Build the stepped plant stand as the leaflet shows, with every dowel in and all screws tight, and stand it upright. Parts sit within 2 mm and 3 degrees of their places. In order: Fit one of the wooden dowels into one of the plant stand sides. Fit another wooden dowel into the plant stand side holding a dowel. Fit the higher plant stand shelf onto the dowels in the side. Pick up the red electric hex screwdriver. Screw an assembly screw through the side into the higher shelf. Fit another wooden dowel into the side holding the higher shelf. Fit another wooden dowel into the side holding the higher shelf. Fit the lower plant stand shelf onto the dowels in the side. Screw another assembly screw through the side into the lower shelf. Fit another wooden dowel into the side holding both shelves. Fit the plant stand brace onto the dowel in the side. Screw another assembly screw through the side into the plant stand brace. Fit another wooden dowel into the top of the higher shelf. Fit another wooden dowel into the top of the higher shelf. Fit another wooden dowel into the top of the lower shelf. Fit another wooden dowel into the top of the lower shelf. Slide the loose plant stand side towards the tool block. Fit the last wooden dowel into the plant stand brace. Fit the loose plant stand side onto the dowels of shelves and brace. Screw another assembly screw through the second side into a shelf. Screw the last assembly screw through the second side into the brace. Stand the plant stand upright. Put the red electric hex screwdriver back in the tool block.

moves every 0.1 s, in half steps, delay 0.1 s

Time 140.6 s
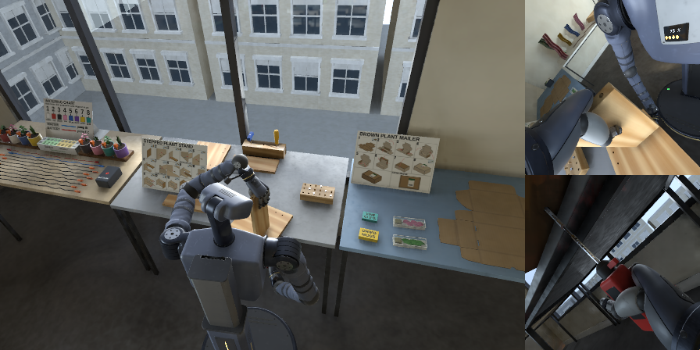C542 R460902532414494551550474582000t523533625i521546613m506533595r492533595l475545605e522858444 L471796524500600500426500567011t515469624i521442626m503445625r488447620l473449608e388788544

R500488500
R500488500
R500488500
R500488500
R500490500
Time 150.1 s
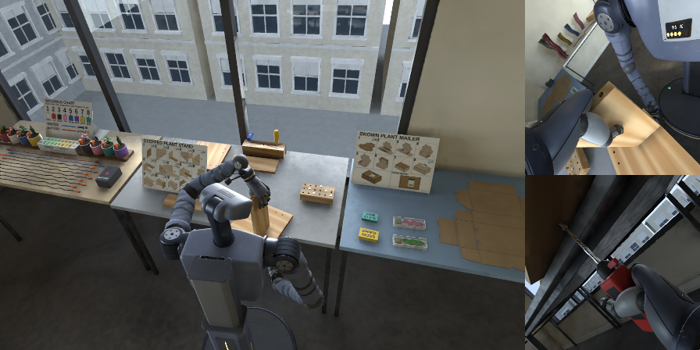C542 R460894531415494553553475581000t523533625i521547613m506533595r492533595l474544604e526857439 L472796524501600501426500567011t519470624i522444626m508446624r489449620l473449608e388788544

hold
R500492503
hold
hold
hold
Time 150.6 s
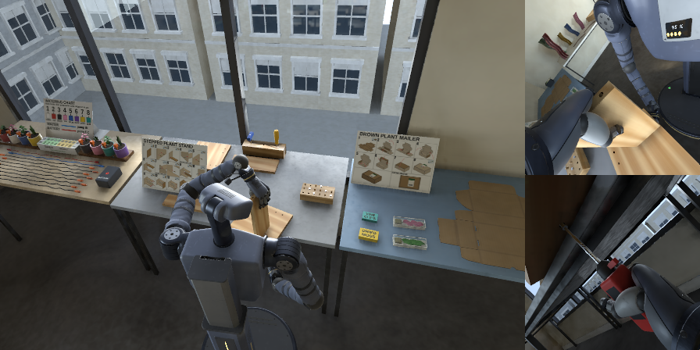C542 R460893532416494553553475581000t523533625i521547613m506533595r492533595l474544604e526857439 L472796524501600501426500567011t519470624i522444626m508446624r489449620l473449608e388788544

hold
R500494500
hold
hold
R501492502
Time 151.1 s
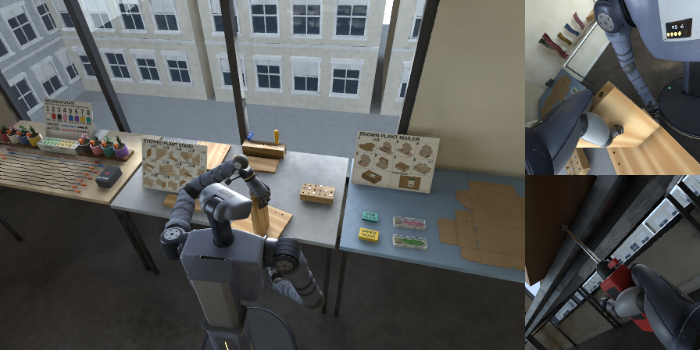C542 R460893531416494553553475581000t523533625i521547613m506533595r492533595l474544604e526857439 L472796524501600502426500567011t519470624i522444626m508446624r489449620l473449608e388788544

hold
R500490503
hold
hold
R498490501
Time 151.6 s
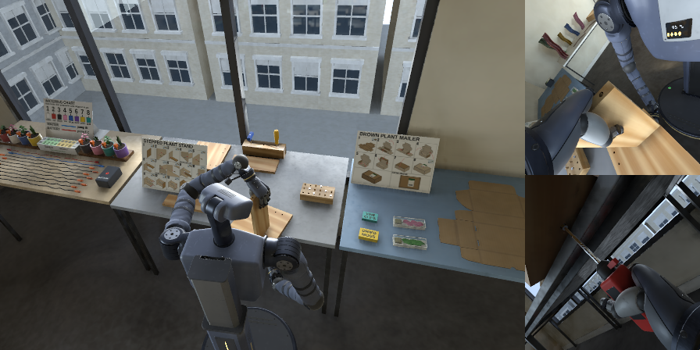C542 R460893531416494553553475581000t523533625i521547613m506533595r492533595l474544604e526857438 L472796524501600501426500567011t519470624i522444626m508446624r489449620l473449608e388788544

hold
R501490502
hold
hold
L498540504
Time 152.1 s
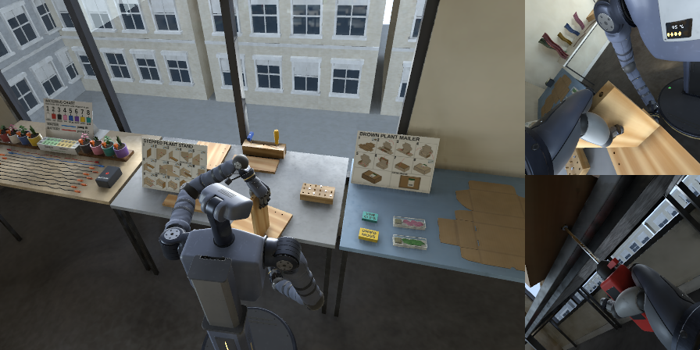C542 R461892531416494553553475581000t523533625i520547613m506533595r492533595l474544604e526857438 L472796524501600501426500567011t519470624i522444626m508446624r489449620l473449608e388788544

R500490503
L498542504
hold
hold
hold
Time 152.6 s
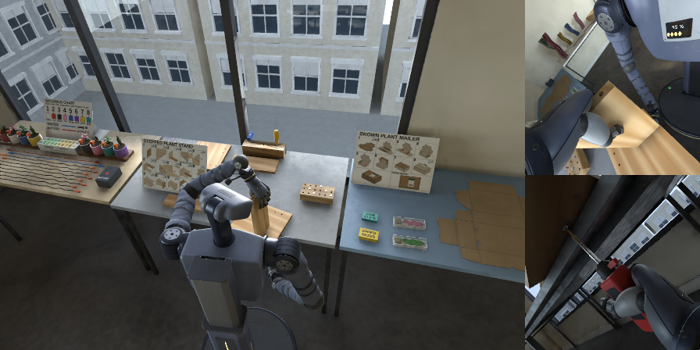C542 R461892532416494554553475581000t523533625i520547613m506533595r492533595l474544604e526857438 L472796524501600502426499567011t520470624i522443626m508446623r489450620l473449608e388788544

hold
hold
hold
hold
R500492500
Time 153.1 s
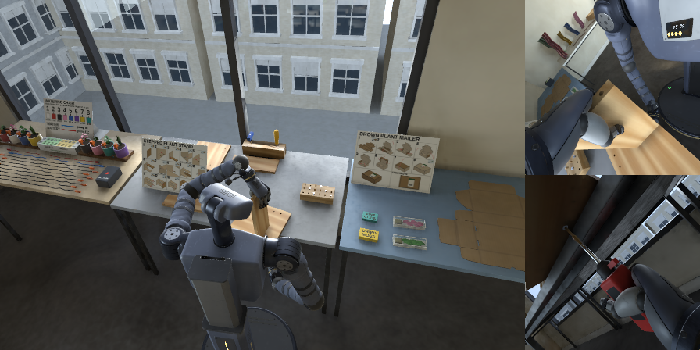C542 R461892532416494554553475581000t523533625i520547613m506533595r492533595l474544604e526857438 L472796524500600502426499567010t520470624i521443626m508446623r489450619l473449608e389788544

hold
R498490501502492496500
hold
L496540505
hold
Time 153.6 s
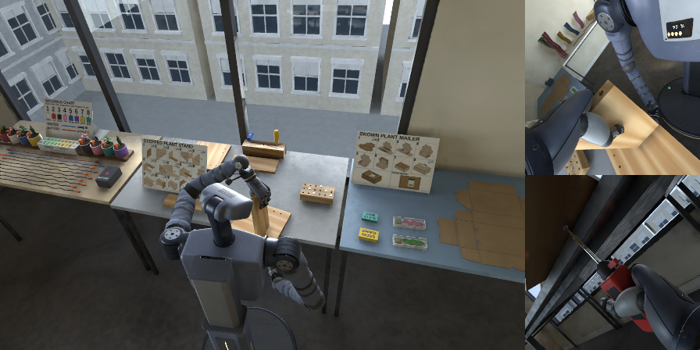C542 R461892531415494553553475581000t523533625i520547613m506533595r492533595l474544604e526857438 L472797524500600502425499567010t520470624i521443626m508446623r489450619l473449608e389788544

hold
hold
hold
hold
R498490501
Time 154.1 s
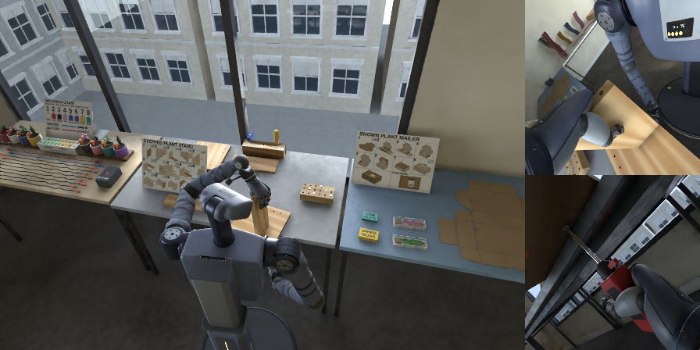C542 R461892531416494554553475581000t523533625i520547613m506533595r492533595l474544604e526857438 L472797524500600502425499567010t521470624i521443626m508446623r489451619l473449608e389788544

R498488501 L496542505
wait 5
R500486503
hold
hold
R498496501
R498504501 L495540504
R498512501 L494536505
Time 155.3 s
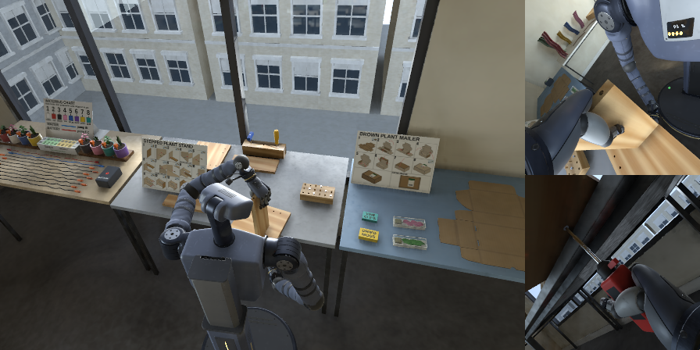C542 R461892532416493554553475581000t524533625i520547613m506533595r492533595l474544604e526857438 L472797524500600502426499567010t521470624i521443626m508446623r489451619l473449608e389788544

R500524500 L495532506
R500540497 L496526508
R499554496 L497520510
R500536500 L497514510
L495512506
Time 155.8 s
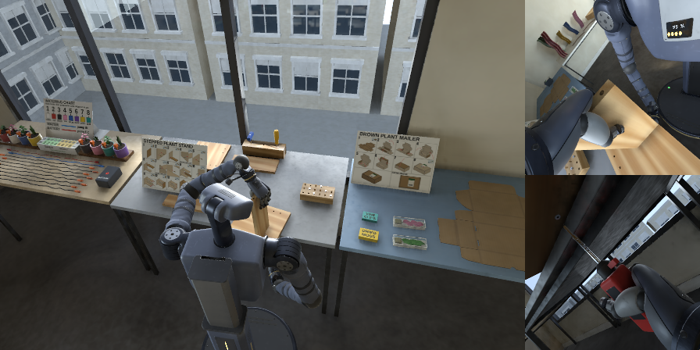C542 R461899532414494551551474582000t524533625i521547612m506533595r492533595l474544604e524858442 L472797525500600501426499567010t521470624i521443626m508446624r489451619l473449608e389788544

hold
L494512502
hold
hold
hold
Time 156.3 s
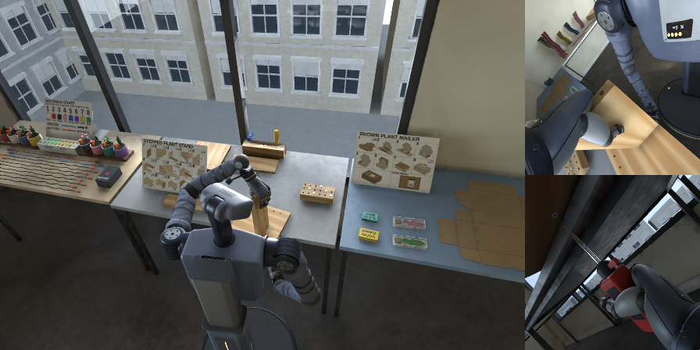C542 R461899531414494551550474582000t524533625i521547612m506533595r492533595l474544604e524858443 L472796525500600501426499567010t521470624i521443626m508446624r489451619l473449608e389788544

hold
R498502501
R498504501
hold
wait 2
L502506506499494498500
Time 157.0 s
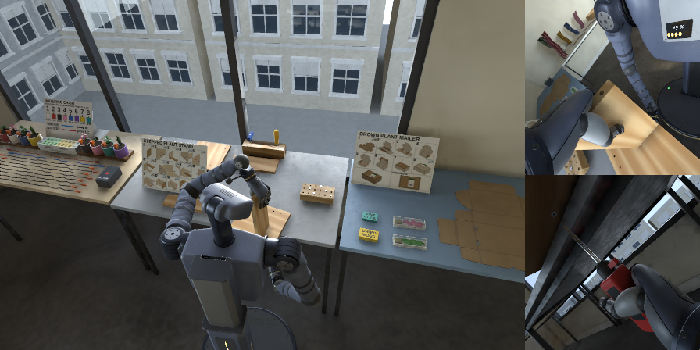C542 R460899531414494551550474582000t524533625i521547612m506533595r492533595l474544604e524858443 L472796525500600501426499567010t521470624i521443626m508446624r489451619l473449608e389788544

L509502508499486498500
L517500509498480497500
L524500512500474497500
L525502513499472498500
L525502513499472498500
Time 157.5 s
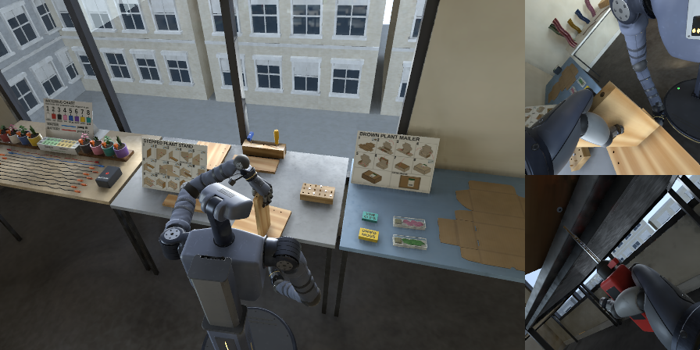C542 R460899532414494551550474582000t524533625i521547612m506533595r492533595l474544604e524858443 L476796527500600501414499552011t519470624i522443626m508445624r489448620l473449608e389787544

L525502516499472498500t505446465i497532482r500505498
L525502516500472497500
L525502516499472498500r500507497l501501500
L525502516500472500500
L525502519500470500500
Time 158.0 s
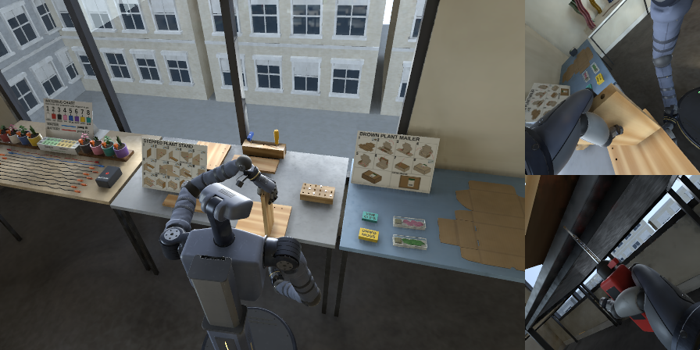C542 R460900531414494551550474582000t524533625i521547612m506533595r492533595l474544604e524858443 L483796531500600501404500529011t518470624i521444626m508445624r487447621l473448609e391784544

L524502522499470498500t508446464i498530483r502509496l500502500
L524502522499470498500
L521502521500470500500
L521502521500470500500
L521502521499470498500e503484500
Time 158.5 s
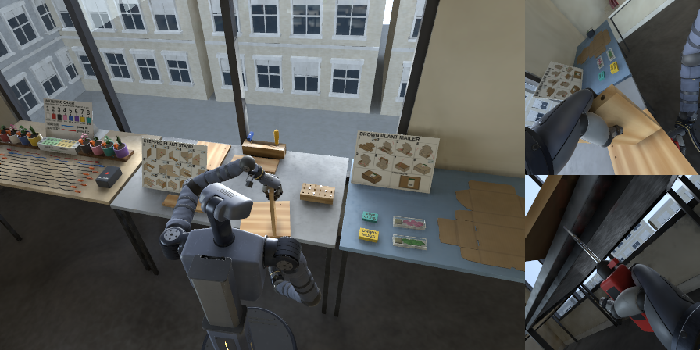C542 R460900532414494551550474582000t524533625i521547612m506533595r492533595l474544604e524858443 L489796536499600501400499505011t517471624i521445626m508445624r488446621l472447609e394781544

L520502523499470498500e507484500
L520502525500470500500
L518502524500470500500t509445464i498529484l500503499
L517502525500468497500
L517502525500468497500
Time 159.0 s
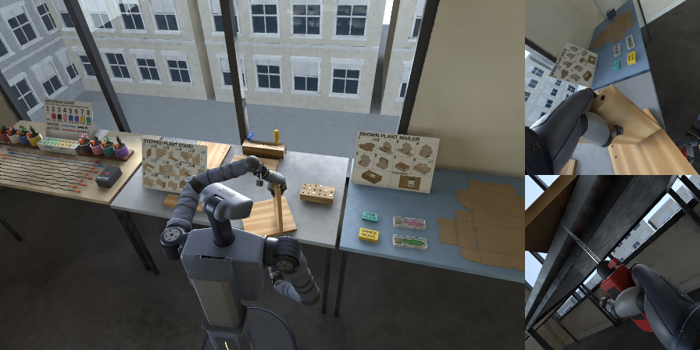C542 R460900532414494551550474582000t524533625i521547612m506533595r492533595l474544604e523858443 L494796542500600501402500480011t518471624i521445626m508445624r488446621l472447609e397778544

L517502525499470498500
L514502525500470500500
L514502525500470500500
L512502526499470498500t510445463m497515492r501510495
L511502527499470498500
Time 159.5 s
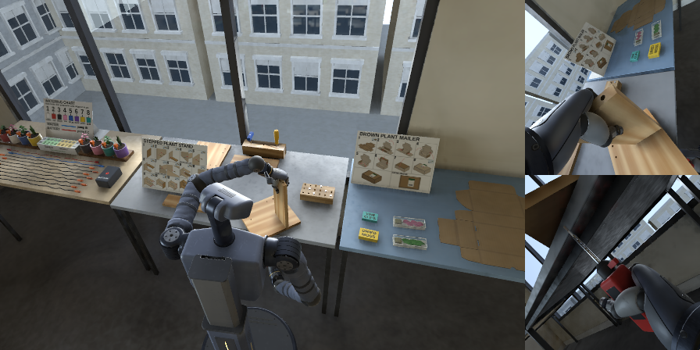C542 R460900531414494551550474582000t524533625i521547612m506533595r492533595l474544604e523858443 L498796549499600500410500456011t518471624i521445626m508445624r488446621l472447609e401775543

L511502527502470499500
L510502525502468499500
L508502524499470498500
L508502524499470498500
L508502527500470500500
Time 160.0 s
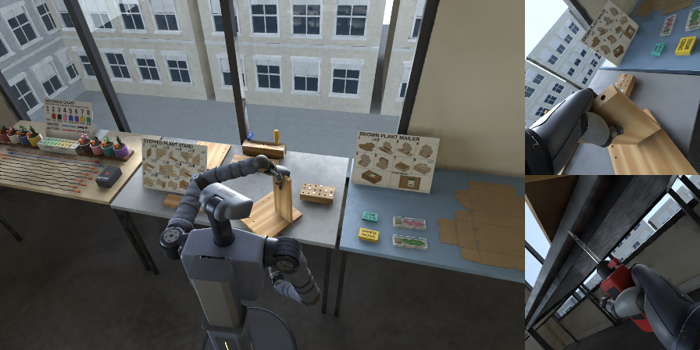C542 R460900532414494551550474582000t524533625i521547612m506533595r492533595l474544604e523858443 L501796555499600500424500435011t518471624i521445626m508445624r488446621l472447609e405773542

L508502527500468500500
L508502527502468499500e518482494
L508502527502470499500e517470492
L509502528500470500500t511445463i498528485r501510494e513466490
L510502525499472498500e517466489
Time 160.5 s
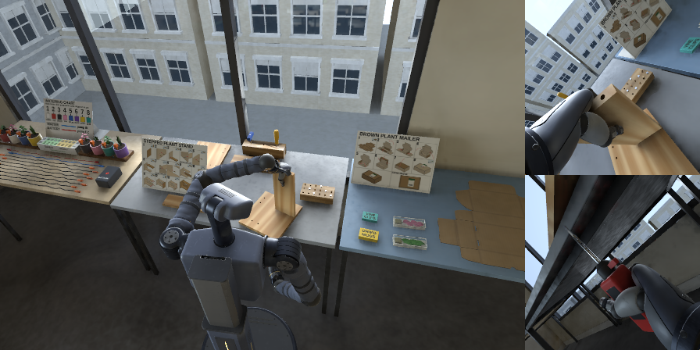C542 R460900531414494551550474582000t524533625i521547612m506533595r492533595l474544604e524858443 L503796562499600500442499418011t519471624i521445626m508445624r488447621l472448609e410766540

L501506517500480497500e504474495
L492510503502488499500e494488499
Le496494501
hold
hold
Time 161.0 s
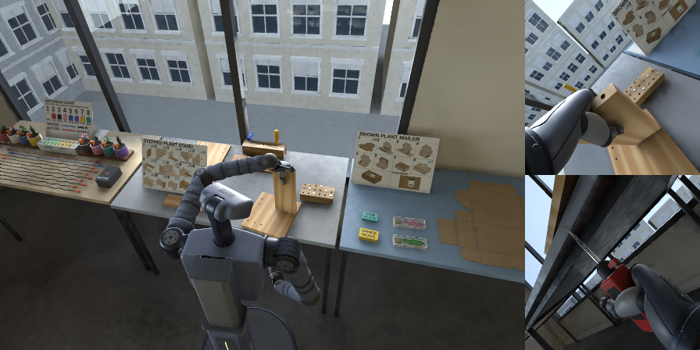C542 R460900532414494551550474582000t524533625i521547612m506533595r492533595l474544604e523858443 L503796564499600500450500414011t519471624i521444626m508445624r488447620l472448609e411762539

hold
L498500501500500500500
hold
hold
hold
L500500500500500500500
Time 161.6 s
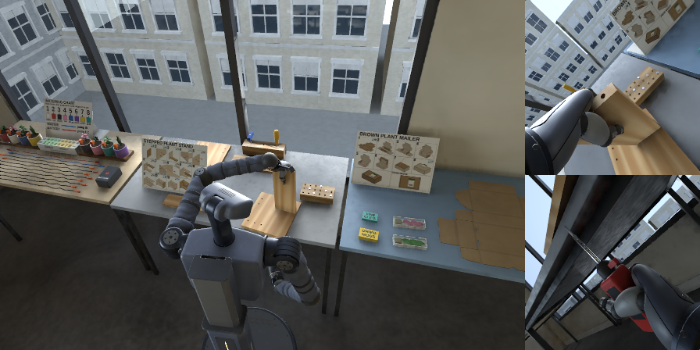C542 R460900532414494551550474582000t524533625i521547612m506533595r492533595l474544604e523858443 L503796564499600500449499414011t520470624i521444626m508445624r488447620l472449609e411762539

hold
hold
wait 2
L499502498502496499500t506468487i499515494m498509496r501504498
L498508497502494499500t501500500i500501500m500501500r500501500l501500500e497494500
L498510497t500501500i500498500m500499500r500499500l500498500e499490498
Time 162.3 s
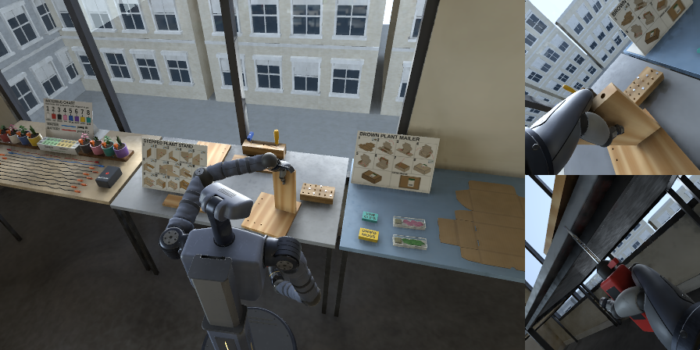C542 R460900532414494551550474582000t524533625i521547612m506533595r492533595l474544604e523858443 L503796564500600500449500414012t520471624i521444626m507445624r488447620l472449609e410762539

L498510497500494500500t500502500i500497500m501497500r500497500l499497500
L498510497500496500500t500502499i500496499m501496499r500496500l498495500
Lt499504499i500491499m500491500r500490500l500491500
Lt497511500i500484500m500485501r500487501l501483501
Lt496511500i500483500m498485501r500483501l500479501
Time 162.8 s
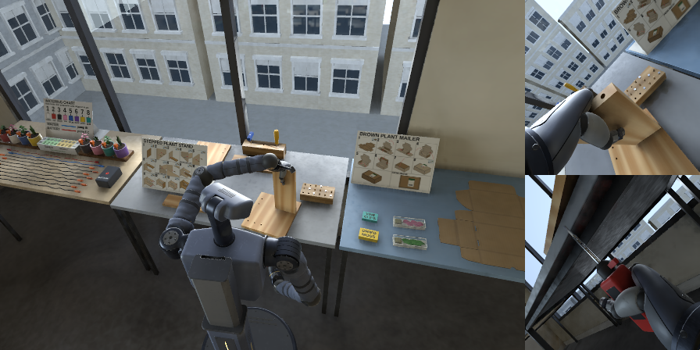C542 R460900532414494551550474582000t524533625i521547612m506533595r492533595l474544604e523858443 L503796564499600500451500413028t519477624i521435625m508435625r488437620l472438609e411761539

Lt497507500m498488500r500485501l500485500
Lt498502500m498494500l500489499
Lm498497500l501495499
hold
hold
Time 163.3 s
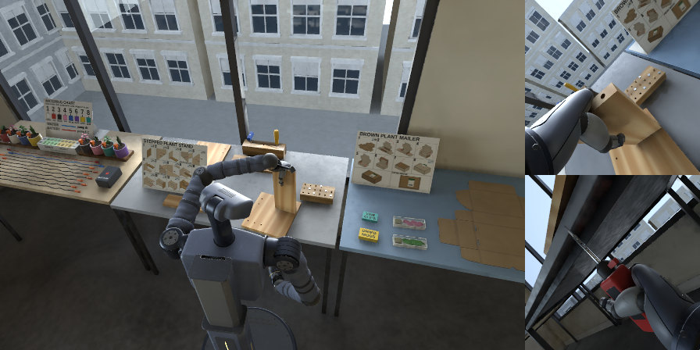C542 R460900532414494551550474582000t524533625i521547612m506533595r492533595l474544604e523858443 L503796564499600500451500413047t516484624i521423625m504423625r488422621l473420609e411761539

Lm499500500
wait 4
L499484496e498472494
L499458496e496452488
L498436497e497440482
L499428498e501444479
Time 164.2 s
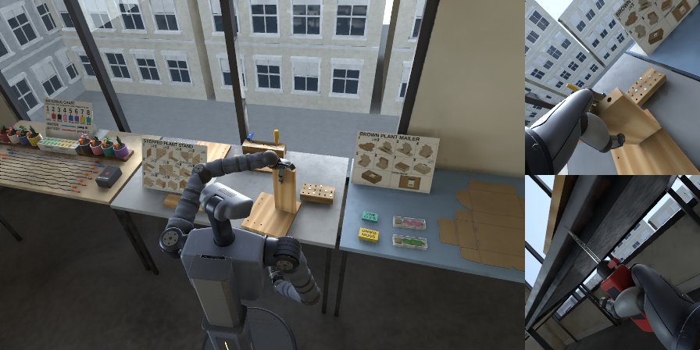C542 R460900532414494551550474582000t524533625i521547612m506533595r492533595l474544604e523858443 L503789564499600500451500413047t516484624i521423625m504423625r488422621l473420609e410752537

L500426500e507454480
L502430499e509456478
L502438499e507454477
L499448498e505466481
L499470498
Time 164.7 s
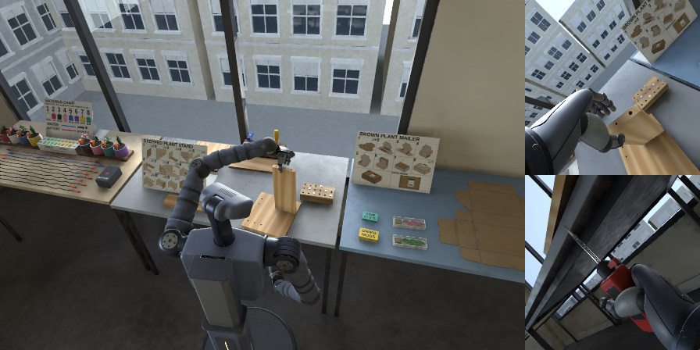C542 R460900532414494551550474582000t524533625i521547612m506533595r492533595l474544604e523858443 L503773564500600500451500413047t516484624i521423625m504423625r488422621l473420609e412742532

L500490500
hold
hold
R494498466 L484466499500510500500
R489498433 L467434503500518500500e468474494
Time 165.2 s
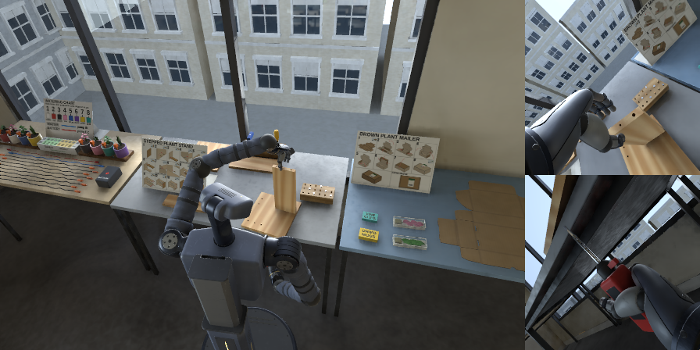C542 R460900529414494551550474582000t524533625i521547612m506533595r492533595l474544604e524858441 L502768564499600500448500414047t516484624i521423625m504423625r488422621l473420609e411740530

R483500409 L448422505500526500500e452470497
R483498402 L437434503500534500500e442486507
R482500398 L432472507499538498500e427510520
R480500399 L436514509499538498500
R480498399 L445542507500532500500
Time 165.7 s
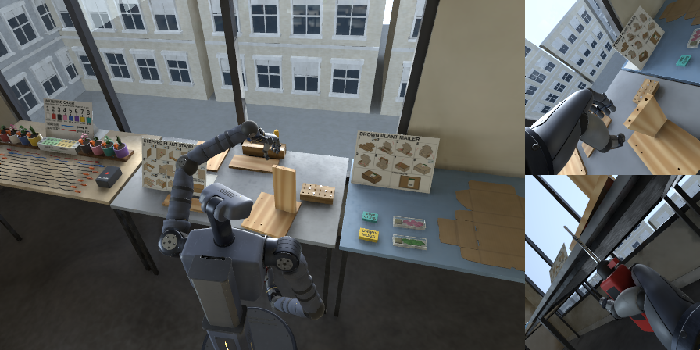C542 R456900506414495551550474582000t524533625i521547612m506533595r492533595l474544604e525856428 L488756565500600500428500431047t516484624i521423625m504423625r488422621l473420609e399737532

R482498398 L458550505500524500500
R483498399 L477534500498514501500
R483500402 L494512499
R485500415
R489498433
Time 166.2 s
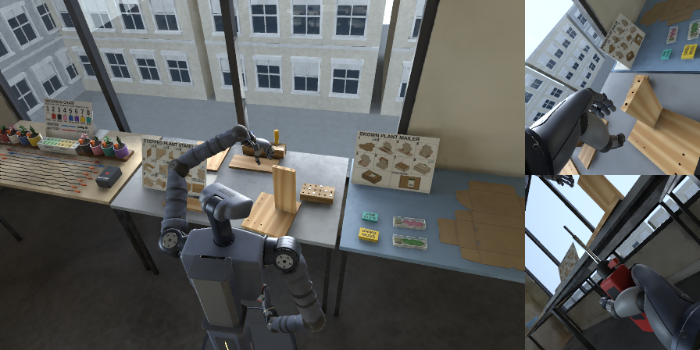C542 R452900477414495551550474582000t524533625i521547612m506533595r492533595l474544604e524851411 L480764566500600500418500443047t516484624i521423625m504423625r488422621l473420609e387745537

R492498463
R496500488
hold
hold
hold
hold
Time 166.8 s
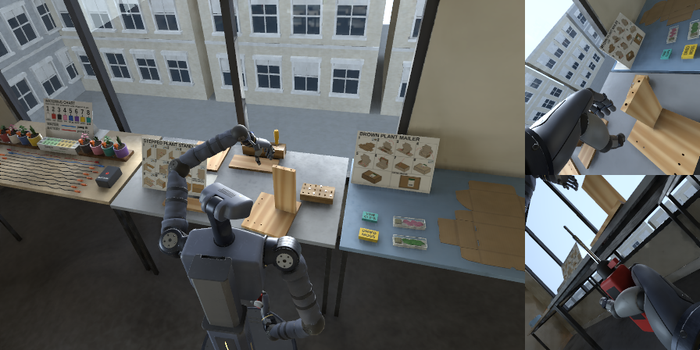C542 R451899472414494551550474582000t524533625i521547612m506533595r492533595l474544604e523850409 L480764566500600500418500443047t516484624i521423625m504423625r488422621l473420609e387745537

hold
R502498499
hold
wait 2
B503500496
B510500484
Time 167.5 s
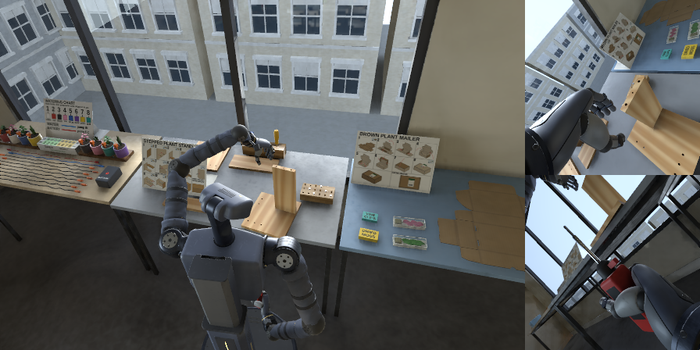C542 R451899472414494551551474582000t524533625i521547612m506533595r492533595l474544604e523850409 L481764566500600500418500443047t516484624i521423625m504423625r488422621l473420609e388745537

L501502502 B521499467
B531499451
L508506506 B539498441
B543498435
B543497434
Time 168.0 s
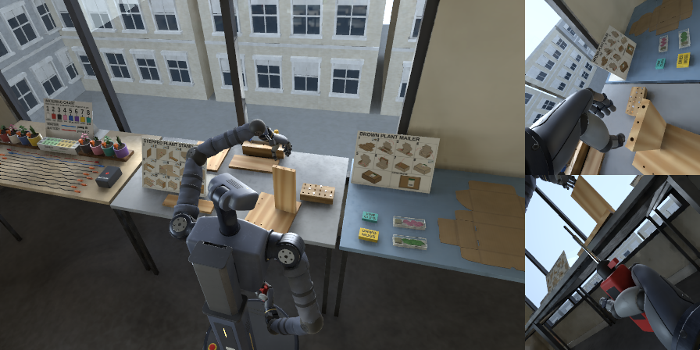C542 R462899487425494566565474572000t524533625i521547612m506533595r492533595l474544604e521850411 L509764573500600500409500459047t516484624i521423625m504423625r488422621l473420609e412745562

B539498438
B533498448
B524499463
L495496497 B514499480
hold
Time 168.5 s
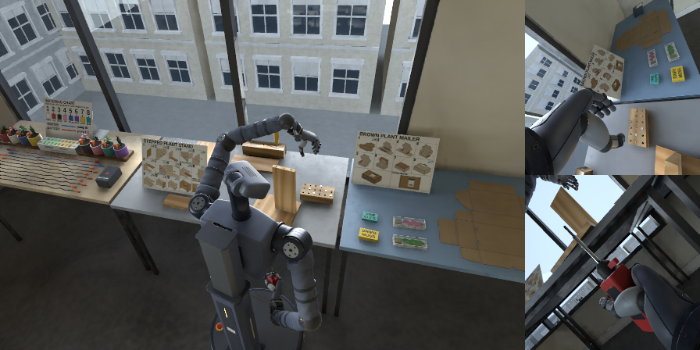C542 R474899498437494577576474560000t524533625i521547612m506533595r492533595l474544604e520850413 L535765575499600500403499475047t516484624i521423625m504423625r488422621l473420609e437745580

L492496497
hold
hold
hold
hold
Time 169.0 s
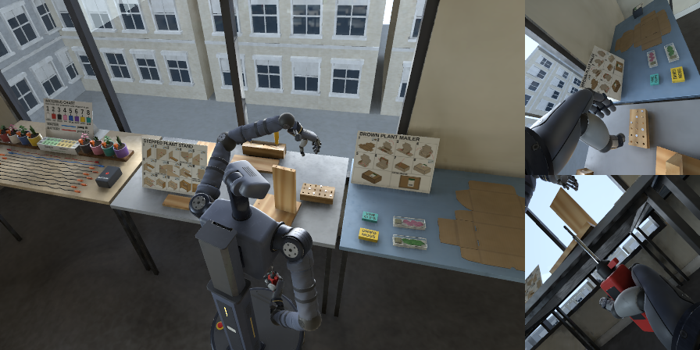C542 R474899498437494577576474560000t524533625i521547612m506533595r492533595l474544604e520850413 L535764575500600500403500475047t516484624i521423625m504423625r488422621l473420609e437745580

hold
hold
Lt499502501i499496501m500504498r500501500
Lt499511502i498487502m500520488r500513496l501507500
Lt500521500i496478500m501528472r501532477l504527491
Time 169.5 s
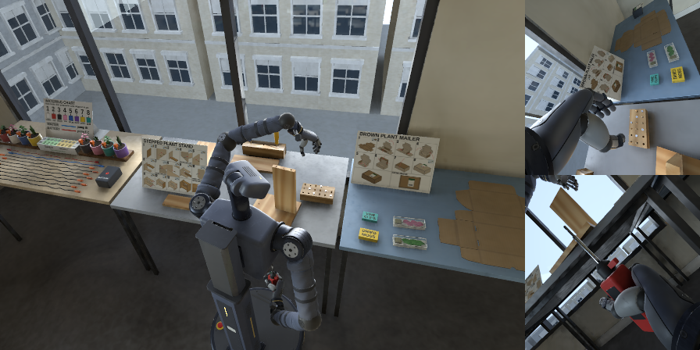C542 R474899498437494577576474560000t524533625i521547612m506533595r492533595l474544604e520850413 L535764575500600500403500475049t515487625i520418626m504429622r488425621l473421609e437745580

Lt500524498i495477497m502528458r502535458l507541470
Lt500518497m502515463r502524454l504533455
Lr501507467l502514464
Lm501501491l500501481
Li500499500m500500497l500498494
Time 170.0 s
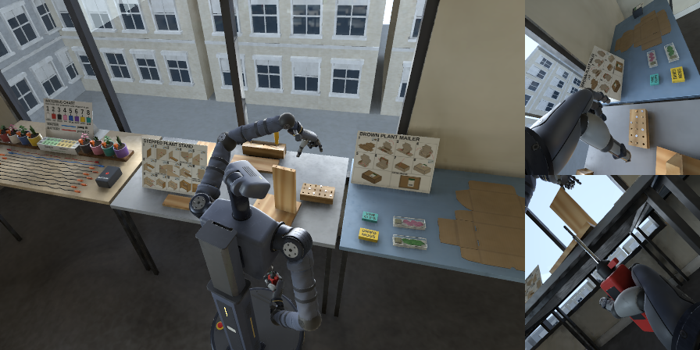C542 R474899498437494578576474560000t524533625i521547612m506533595r492533595l474544604e520850413 L535764575500600500403500475071t515512623i515395624m506456576r490460568l478462564e437745580

Lr500500498l500499496
hold
L502504504t500496501i500511502l501500498
L514516523t500488501i500518498
L526532542t500487501
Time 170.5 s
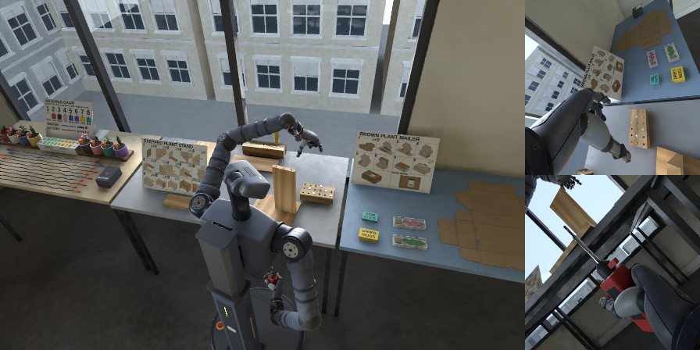C542 R474899497437494577576474560000t524533625i521547612m506533595r492533595l474544604e520850413 L536765577500600500403500475062t515508624i515405625m506456575r490460566l479461560e438746580

L530554550t500488499i500513489
L528572546t500490494i501512485
L519588531t500488487i501511487
L512596519t501489484i501510493e492544516
L508598514t501490487i501509498
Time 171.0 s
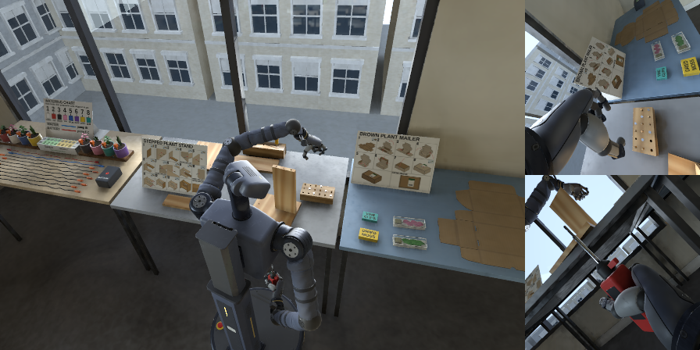C542 R474899498437494578576474560000t524533625i521547612m506533595r492533595l474544604e520850413 L542786587499600500403499475032t515487613i516425608m506456575r490460566l479461560e441757583

L505598510t501488493i501511499
L505600510t501490498i501505500
L505600508t501489499i500505500
L505600508i500503500e500548507
L503600507t500498500i500501499e497544505
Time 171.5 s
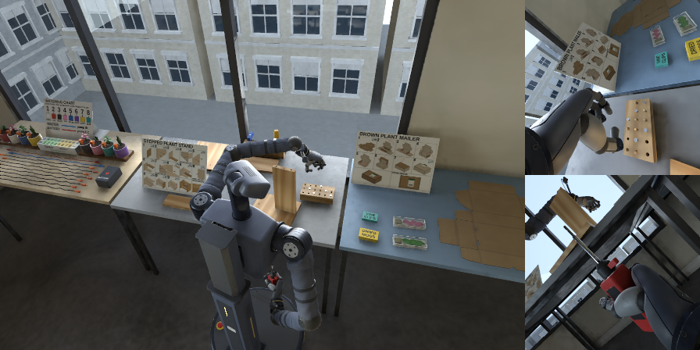C542 R474899498437494578576474560000t524533625i521547612m506533595r492533595l474544604e520850413 L543813590499600500403499475011t517472606i517435608m506456574r490460566l479461560e440771586

L503600507t500498498i502510496m500500498r500500499l500500498e498550503
L504596505t500501500i500501500m500500499r500499500l500500499e502548501
L504582505t501497499i501504499
L502562504t502486495i502509495m500500498r500499498l500500499
L502532501t500499501i499497501m500500501r500500501l500500501
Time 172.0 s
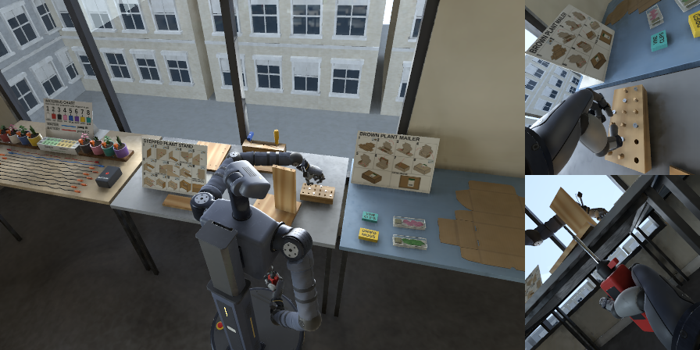C542 R474899498437494577576474560000t524533625i521547612m506533595r492533595l474544604e520850413 L544836591499600500403499475004t518468605i519441605m506456573r490459565l479461559e441782586

L500510500
Lt499507503
hold
hold
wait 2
L500514500
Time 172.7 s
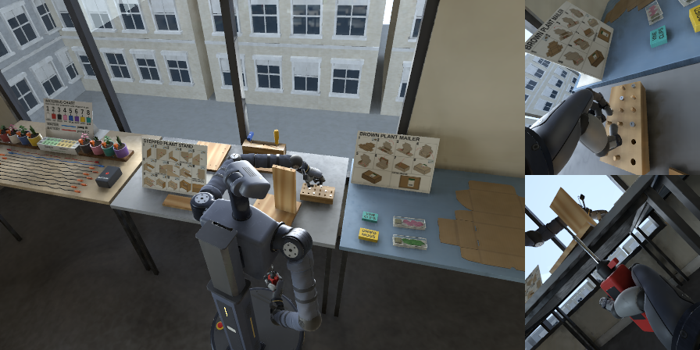C542 R474899498437494577576474560000t524533625i521547612m506533595r492533595l474544604e520850413 L544837591500600500403500475008t517470606i518436608m506456574r490460566l478461560e441783586

L503528499
L503532499
L500524500
L498514499
hold
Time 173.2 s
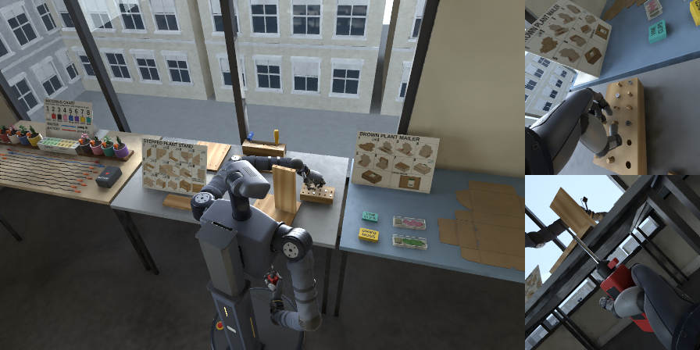C542 R474899498437494578576474560000t524533625i521547612m506533595r492533595l474544604e520850413 L545843591500600500403500475008t517470606i518436608m506456574r490460567l478461560e441787586

hold
hold
Lt500495500i500505500
hold
hold
Li500505500
